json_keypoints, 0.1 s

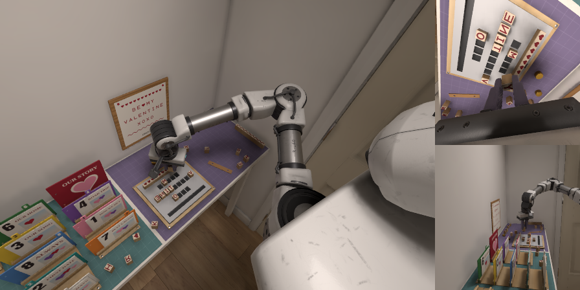R 652 113 103, 16 -13 -98, 61 79 -1, 19. Base. Camera 218 287 780, 50 -43 -75, -52 -85 14
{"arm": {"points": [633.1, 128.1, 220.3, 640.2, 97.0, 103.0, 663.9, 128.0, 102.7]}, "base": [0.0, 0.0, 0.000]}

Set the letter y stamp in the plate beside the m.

{"arm": {"points": [631.9, 162.7, 217.4, 635.0, 136.1, 100.0, 652.2, 146.4, 99.8]}, "base": [-0.2, -0.1, 0.000]}
